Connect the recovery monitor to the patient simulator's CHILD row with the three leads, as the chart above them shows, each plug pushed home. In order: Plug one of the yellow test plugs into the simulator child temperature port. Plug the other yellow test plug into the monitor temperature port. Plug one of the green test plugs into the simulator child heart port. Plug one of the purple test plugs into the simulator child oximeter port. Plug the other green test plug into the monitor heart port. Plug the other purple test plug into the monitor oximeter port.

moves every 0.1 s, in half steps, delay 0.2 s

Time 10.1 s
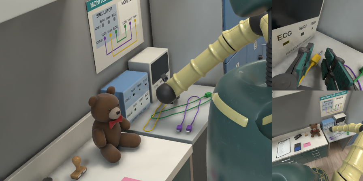C524 R517719718514540591599500485030e601622642

R501508504
R501508504
R501510504
R500510506
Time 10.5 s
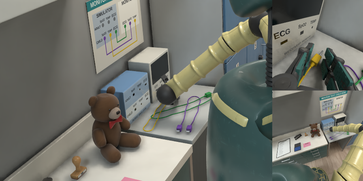C524 R517721719514540591599500485030e600624642

R500508506
R501512509
R499502502
hold
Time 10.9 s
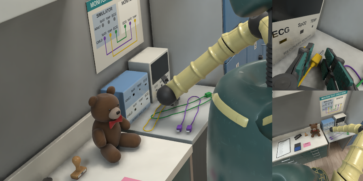C524 R517721720514540591599500485030e600625642

hold
hold
R500502500
hold
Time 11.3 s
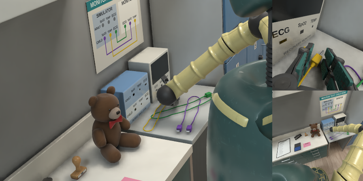C524 R517721720514540591599500485030e600625642

R500502500500500500490
R500502500500500500490
R500502500498500499490
R500502500498500499490
R500502500500500500490
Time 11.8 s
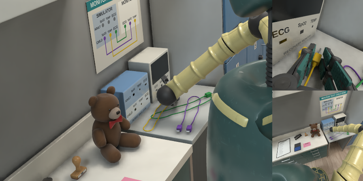C524 R517721720514540591599500485020e600624642

R502502501500500500491
R502500501500500500491
R500500500500500500491
hold
hold
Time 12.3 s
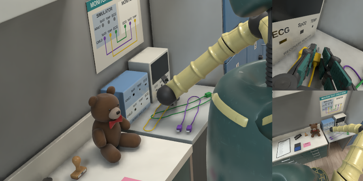C524 R517721720514540591599500485018e600624642

R501496498
R499488496
R499478491496498499500
R496472486494492500500
R492472479489484501500
R491474470483476501500
